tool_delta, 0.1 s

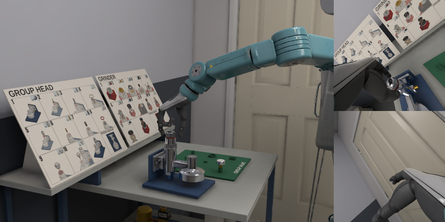R 793 122 1955, -94 1 34, 31 -32 89, 96, tips 15 -12 123, 21 106 124, 4 106 125. L 17 302 1221, 1 100 -1, 97 -1 -24, 27, tips 16 -17 125, 15 -76 125, 6 -43 74. Base. Camera 485, 0 19 98, 100 -1 0

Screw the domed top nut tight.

R500500500 L498498500501500465501t500500500m500500500 B500500500
